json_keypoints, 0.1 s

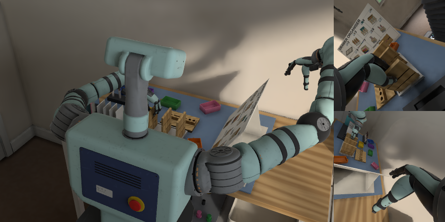R 621 -340 1181, 5 7 -100, 64 77 9, 81, tips 13 -10 103, 18 89 104, 3 90 105. L 557 215 901, 1 -3 -100, -1 100 -3, 9, tips 13 -29 105, 17 -50 105, 4 -51 105. Base. Camera -564 -361 1799, 75 34 -58, 42 -91 2
{"right": {"points": [614.2, -347.9, 1300.5, 588.6, -378.3, 1176.6, 652.6, -301.1, 1185.3], "thumb": [12.7, -10.3, 103.3], "index": [17.8, 89.1, 104.2], "middle": [3.4, 89.6, 105.2]}, "left": {"points": [555.1, 218.5, 1020.6, 556.5, 229.7, 900.3, 556.8, 201.2, 901.0], "thumb": [12.6, -29.4, 104.9], "index": [16.7, -50.4, 105.4], "middle": [3.7, -50.7, 105.4]}, "base": [0.0, 0.0, 0.000]}

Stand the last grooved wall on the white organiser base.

{"right": {"points": [614.2, -348.1, 1300.7, 588.6, -378.4, 1176.7, 652.5, -301.2, 1185.5], "thumb": [12.6, -10.2, 103.3], "index": [17.8, 89.0, 104.3], "middle": [3.4, 89.4, 105.3]}, "left": {"points": [555.1, 218.5, 1020.4, 556.5, 232.3, 900.0, 556.9, 198.3, 900.9], "thumb": [12.6, -24.9, 104.9], "index": [16.8, -54.5, 105.4], "middle": [3.7, -55.2, 105.3]}, "base": [0.0, -0.1, 0.000]}
